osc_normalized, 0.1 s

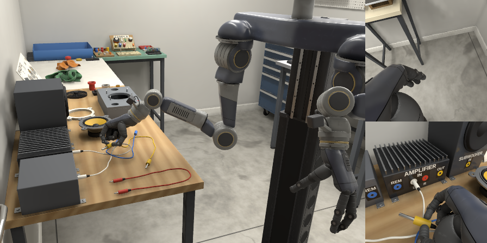R 450 -451 59, 50 20 -84, 37 -93 0, 3, tips 18 33 107, 19 58 109, 7 45 63, -10 41 58, -22 41 52. L 377 279 163, 29 -34 -89, -13 -94 31, 96, tips 15 12 123, 21 -106 124, 4 -106 125, -13 -107 122, -28 -104 102. Base. Camera 1023 516 613, -65 -66 -38, -72 69 3

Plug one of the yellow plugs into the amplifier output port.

[-0.009, -0.102, 0.001, 0.000, 0.005, -0.118, 0.99, 0.000, 0.000, 0.000, 0.000, 0.000, 0.000, 0.000, 0.000, 0.000, 0.000, 0.000, 0.000, 0.000, 0.000, 0.000, 0.000, 0.000, 0.000, 0.000, 0.000, 0.000, -1.00, 0.000, 0.000, 0.000, 0.000, 0.000, 0.000, 0.000, 0.000, 0.000, 0.000, 0.000, 0.000, 0.000, 0.000, 0.000, 0.000, 0.000, 0.000]
